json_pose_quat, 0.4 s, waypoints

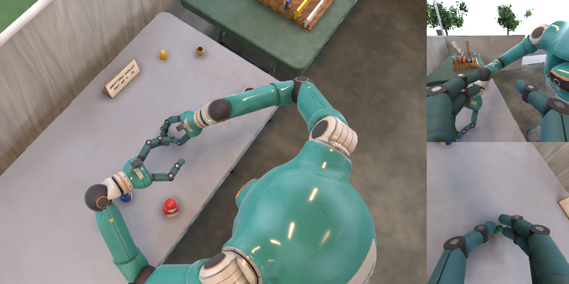R 526 -57 777, 52 51 -69, 86 -34 39, 6, tips 0 -12 146, 12 9 146, -12 14 147. L 398 58 1032, -25 -97 -7, -97 25 -6, 54, tips 0 36 145, 12 -35 146, -12 -35 146. Base. Camera 58 426 2245, 21 -35 -91, -78 -63 7
{"right": {"position": [0.526, -0.057, 0.777], "rotation": [0.041, -0.720, -0.572, -0.391], "gripper": 0.006, "thumb": [0.000, -0.012, 0.146], "index": [0.012, 0.009, 0.146], "middle": [-0.012, 0.014, 0.147]}, "left": {"position": [0.398, 0.058, 1.032], "rotation": [0.525, 0.429, -0.592, 0.435], "gripper": 0.054, "thumb": [0.000, 0.036, 0.145], "index": [0.012, -0.035, 0.146], "middle": [-0.012, -0.035, 0.146]}, "base": [0.000, 0.000, 0.000]}

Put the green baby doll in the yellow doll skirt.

{"right": {"gripper": 0.001, "thumb": [0.000, -0.009, 0.144], "index": [0.012, 0.007, 0.145], "middle": [-0.012, 0.011, 0.146]}, "left": {"index": [0.012, -0.035, 0.147], "middle": [-0.012, -0.035, 0.147]}}
